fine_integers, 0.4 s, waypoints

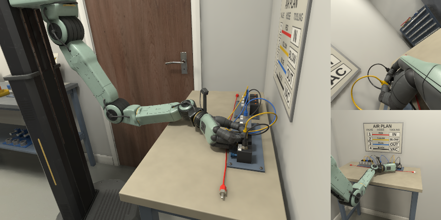R 758 -344 55, 93 -34 -14, -34 -94 0, 0, tips 24 42 130, 25 68 132, 8 54 76, -13 52 67. Camera 574 -934 411, -10 91 -39, 99 7 -9
75805,-34426,5511,21822,-3846,18942,5,2430,4157,12963,2485,6771,13203,791,5373,7602,-1334,5187,6717

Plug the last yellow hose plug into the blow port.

75718,-34395,5397,21824,-3811,18968,1180,2195,3254,13062,2326,7992,13100,792,5217,8415,-1328,4856,7906
